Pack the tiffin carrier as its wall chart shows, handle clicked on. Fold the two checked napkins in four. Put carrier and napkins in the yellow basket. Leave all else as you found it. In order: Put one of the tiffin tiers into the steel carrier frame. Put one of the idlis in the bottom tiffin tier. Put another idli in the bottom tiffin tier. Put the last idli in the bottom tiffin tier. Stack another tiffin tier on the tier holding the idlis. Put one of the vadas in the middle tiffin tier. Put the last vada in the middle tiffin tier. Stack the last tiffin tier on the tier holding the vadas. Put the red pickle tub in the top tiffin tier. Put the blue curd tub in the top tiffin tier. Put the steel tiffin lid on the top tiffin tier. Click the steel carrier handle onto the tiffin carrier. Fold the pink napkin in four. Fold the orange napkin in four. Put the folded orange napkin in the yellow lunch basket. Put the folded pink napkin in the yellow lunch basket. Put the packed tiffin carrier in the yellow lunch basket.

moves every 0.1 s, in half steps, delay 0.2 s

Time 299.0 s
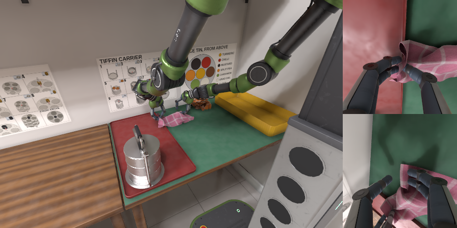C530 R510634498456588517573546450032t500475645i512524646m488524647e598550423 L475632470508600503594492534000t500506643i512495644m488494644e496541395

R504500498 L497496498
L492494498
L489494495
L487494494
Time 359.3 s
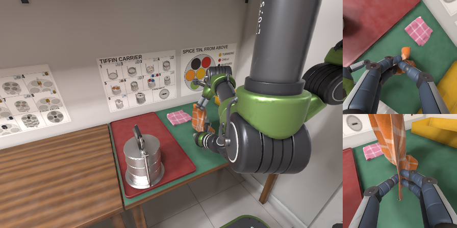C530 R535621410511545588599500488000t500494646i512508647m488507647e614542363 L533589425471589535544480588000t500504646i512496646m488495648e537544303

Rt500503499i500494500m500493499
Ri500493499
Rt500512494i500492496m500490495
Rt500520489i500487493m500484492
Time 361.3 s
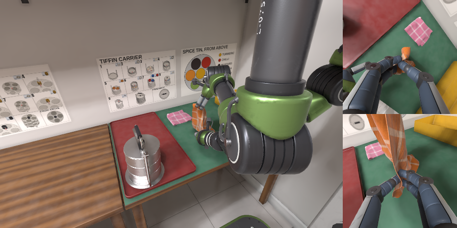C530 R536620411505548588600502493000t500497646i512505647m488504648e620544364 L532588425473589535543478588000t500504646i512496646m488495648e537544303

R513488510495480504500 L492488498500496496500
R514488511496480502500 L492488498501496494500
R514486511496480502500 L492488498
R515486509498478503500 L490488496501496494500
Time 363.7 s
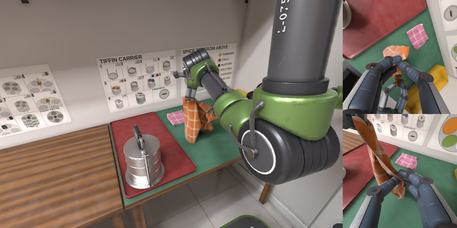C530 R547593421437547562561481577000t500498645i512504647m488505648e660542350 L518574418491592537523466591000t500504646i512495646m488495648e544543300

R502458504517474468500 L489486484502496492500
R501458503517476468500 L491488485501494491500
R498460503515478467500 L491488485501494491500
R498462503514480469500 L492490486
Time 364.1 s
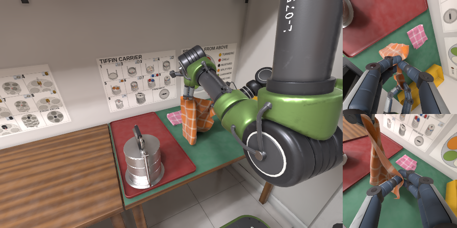C530 R547586422436552556543464583000t500498645i512504647m488505648e657543350 L516571416495592538519463591000t500504646i512495646m488495648e545543300

R496464502514484469500 L492490486501496494500
R497468501513486471500 L495492485501496494500
R497468501513488471500 L497492486501496494500
R497470501512490472500 L497492486501496494500
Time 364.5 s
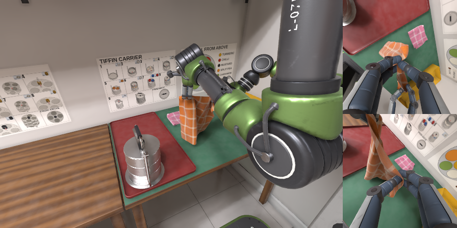C530 R547580422439559554526450583000t500498645i512504647m488505648e653544353 L515570414498592538515462591000t500504646i512495646m488495648e547543299

R496470500512492472500 L496492488501496494500
R496472500511494474500 L497492489501498494500
R496474500511496474500 L497494489501498494500
R496476500510496476500 L497494489501498494500
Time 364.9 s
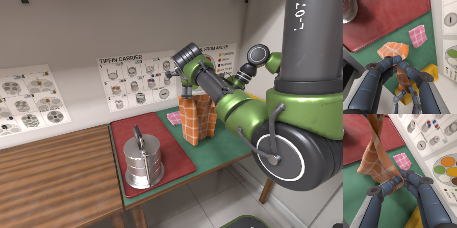C530 R546575423446564555512442580000t500498645i512504647m488504648e649545358 L514569412500592539511461591000t500504646i512495646m488495648e548542298

R494476499512498477500 L497494489501496494500
R494476499509498477500 L497494489
R494478499509500477500 L499494490500496496500
R497478498508500479500 L499494490500498496500
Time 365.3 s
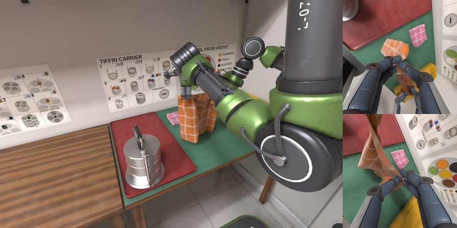C530 R546572423454567558502436577000t500498645i512504647m488504648e644545362 L514568411503592540509460591000t500504646i512495646m488495648e550542298

R497484498507500485500 L500496493
hold
hold
hold
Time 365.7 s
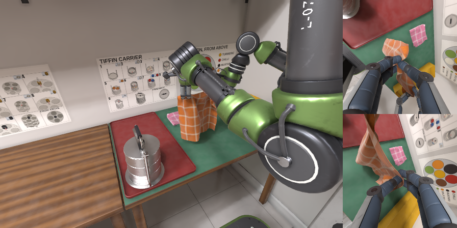C530 R545569423461569561495433574000t500498645i512504647m488504648e639546365 L513567409504592540507460591000t500504646i512495646m488496648e551542297

hold
hold
hold
hold
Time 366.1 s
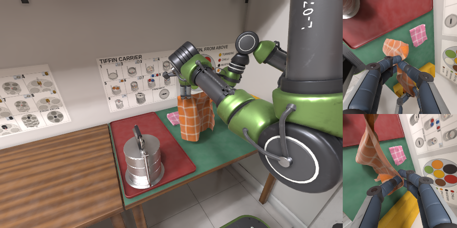C530 R545568423462569561495432574000t500498645i512504647m488504648e638546365 L513567409504592540507460591000t500504646i512495646m488496648e551542297

hold
hold
hold
hold
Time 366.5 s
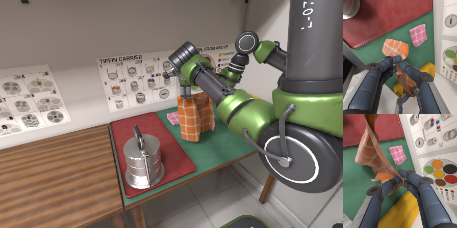C530 R545568423462569561495432574000t500498645i512504647m488504648e638546365 L513567409504592540507460591000t500504646i512495646m488496648e551542297

hold
hold
hold
hold
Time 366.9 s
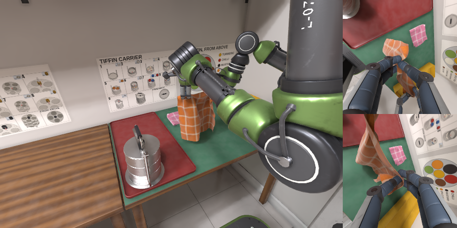C530 R545568423462569561495432574000t500498645i512504647m488504648e638546365 L513567409504592540507460591000t500504646i512495646m488496648e551542297

hold
hold
hold
hold
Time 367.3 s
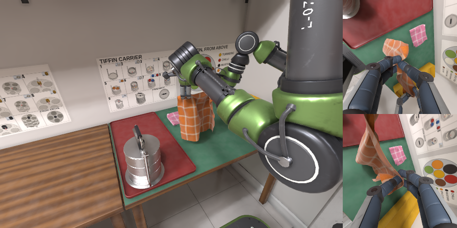C530 R545568423462569561495432574000t500498645i512504647m488504648e638546365 L513567409504592540507460591000t500504646i512495646m488496648e551542297

hold
hold
hold
hold
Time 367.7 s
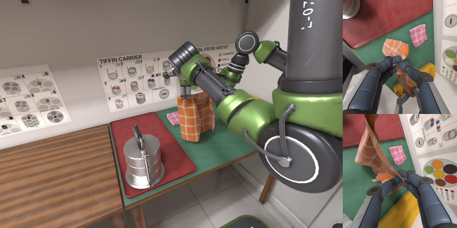C530 R545568423462569561495432574000t500498645i512504647m488504648e638546365 L513567409504592540507460591000t500504646i512495646m488496648e551542297

hold
hold
hold
hold
R504500500501500498500
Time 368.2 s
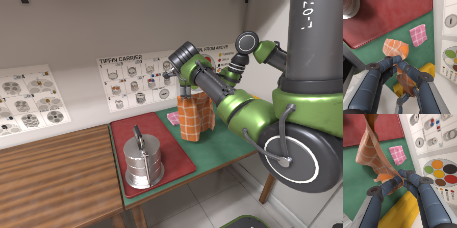C530 R545568423462569561495432574000t500498645i512504647m488504648e638546365 L513567409504592540507460591000t500504646i512495646m488496648e551542297

R509500501
R512498503502500497500
R512498503
R512498503502498497500
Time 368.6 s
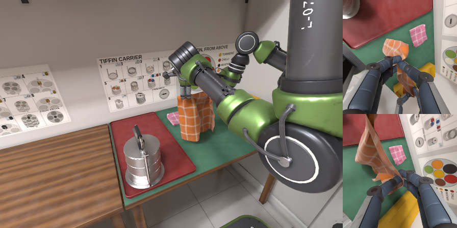C530 R545569423462570561494432573000t500498645i512504647m488504648e638546365 L513567409504592540507460591000t500504646i512495646m488496648e551542297

R512500503
R512498503502498497500
R512498503
R511498505502500497500
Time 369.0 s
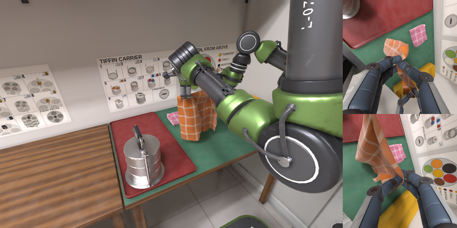C530 R547569424463570561492432573000t500498645i512504647m488504648e639546365 L513567409504592540507460591000t500504646i512495646m488496648e551542297

R512500503
R512500503502500497500
R512500503
R501498498500500500500
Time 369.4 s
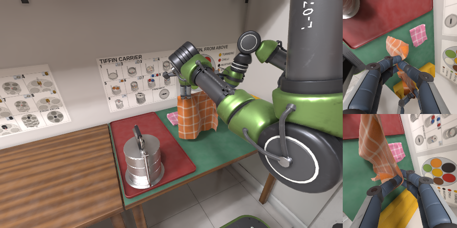C530 R549568425464570562491431572000t500498645i512504647m488504648e639546365 L513567409504592540507460591000t500504646i512495646m488496648e551542297

R499498497500500500500
hold
hold
hold
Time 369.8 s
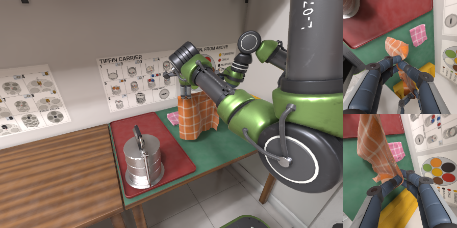C530 R549568425464570562491431572000t500498645i512504647m488504648e640546365 L513567409504592540507460591000t500504646i512495646m488496648e551542297

hold
hold
hold
hold
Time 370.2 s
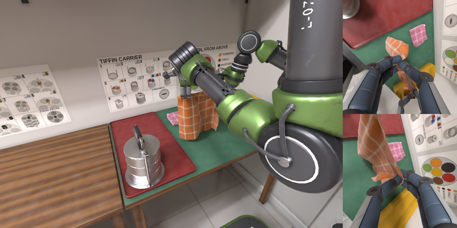C530 R549568425464570562491431572000t500498645i512504647m488504648e639546365 L513567409504592540507460591000t500504646i512495646m488496648e551542297

hold
hold
hold
hold
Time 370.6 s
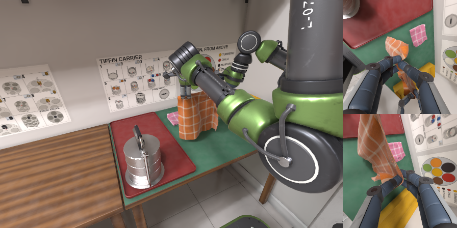C530 R549568425464570562491431572000t500498645i512504647m488504648e639546365 L513567409504592540507460591000t500504646i512495646m488496648e551542297

hold
hold
hold
R496502502502496497500 L496502502499498497500
R490506505504494493500 L491506506500496496500
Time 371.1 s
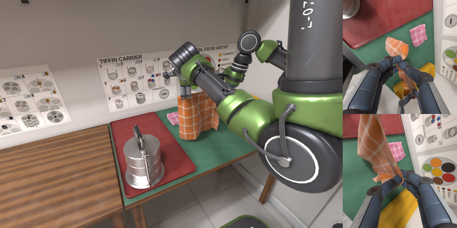C530 R549568425464570562491431572000t500498645i512504647m488504648e639546365 L513567409504592540507460591000t500504646i512495646m488496648e551542297

R481512512507492488500 L484512511500494493500
R477516514508492486500 L479514515499492490500
R475518518509490485500 L475516518497490489500
R475516518509490485500 L475516518497490489500
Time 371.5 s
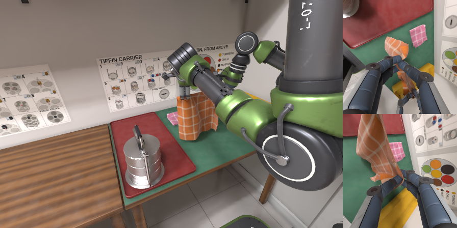C530 R548569426465570562487430570000t500498645i512504647m488504648e637546366 L512568410506591540504460591000t500504646i512495646m488496648e550542299

R475516518509490485500 L475518518499490490500
R475516518508490484500 L477518519500490488500
R476518520507490485500 L478518521499490490500
R476520523506490487500 L478520524499492490500
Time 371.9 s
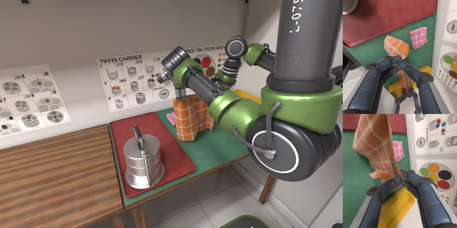C530 R543572429467569564477428566000t500498645i512504647m488504648e632545368 L508571414509592539497461592000t500504646i512495646m488496648e548544303

R478522531506492490500 L477522530500494493500
R479526539 L477526538499496495500
R478526543503496495500 L478526543499496497500
R479528546503498495500 L479528546499496497500
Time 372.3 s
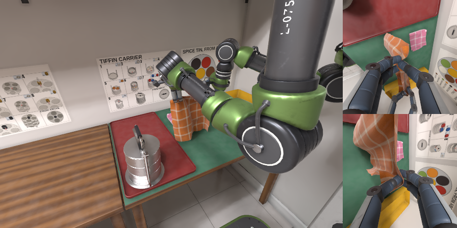C530 R539576433469570565468428562000t500498645i512504647m488504648e626545371 L504575418513591539490462592000t500504646i512495647m488496648e546545308

R481526547503496495500 L481528547
R482528545 L481528547499496497500
R482528545502496497500 L481528547
R482530545 L482528545499498497500
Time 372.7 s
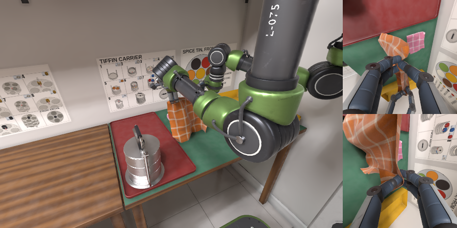C530 R535581441471569566464428560000t500498645i512504647m488504648e621543375 L500580425514591539487463592000t500504646i512495647m488496648e541545315

R482530545 L482530545
R484530546 L483530543
R485532544 L483532543
R485532544 L483532543
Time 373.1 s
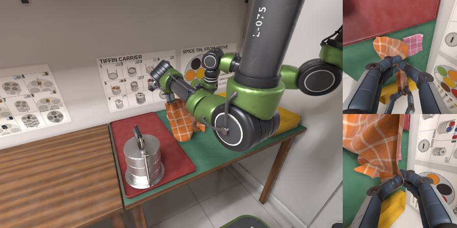C530 R532586449471569566462428558000t500498645i512504647m488505648e616542379 L497585433515591539486463592000t500504646i512495647m488496648e537546322

R486534543 L483532543
R483532543 L486534543
R486534543 L486534543
R486534543 L484534542
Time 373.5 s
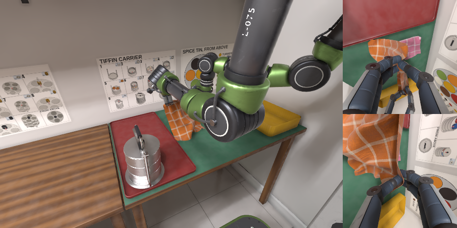C530 R529591456470569566462428558000t500498645i512504647m488505648e611540383 L494590441515591539486463592000t500504646i512495647m488496648e533545329

R487536541 L484536542
R485536540 L485536540
R485536540 L485538540
R488536539 L486536538
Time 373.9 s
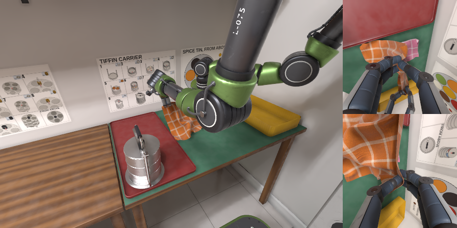C530 R526598464471569566462428558000t500498645i512504647m488505648e606537388 L491597448515591539486463592000t500504646i512495647m488496648e529544336

R489530533 L488530530
R493522524 L493520524
L497510512
R502504504
